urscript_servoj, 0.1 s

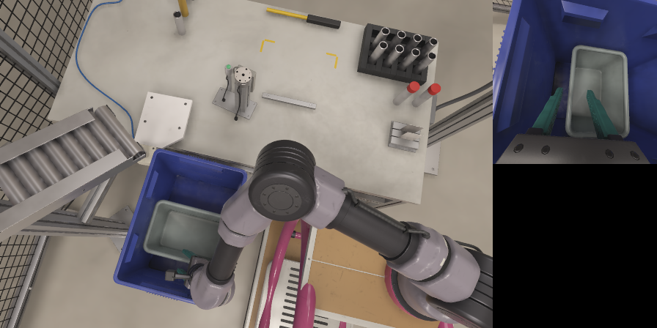R joints -72 71 42 109 -138 56 -86, 111 515 794, 10 47 -88, 99 -2 10, 47. Camera 209 368 1867, 22 3 -97, 23 -97 3
servoj([-1.2556, 1.2410, 0.7328, 1.9021, -2.4135, 0.9748, -1.4996])
rq_move(104)

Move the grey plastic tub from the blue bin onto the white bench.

servoj([-1.2817, 1.2886, 0.7106, 1.8482, -2.4111, 0.9608, -1.5068])
rq_move(113)
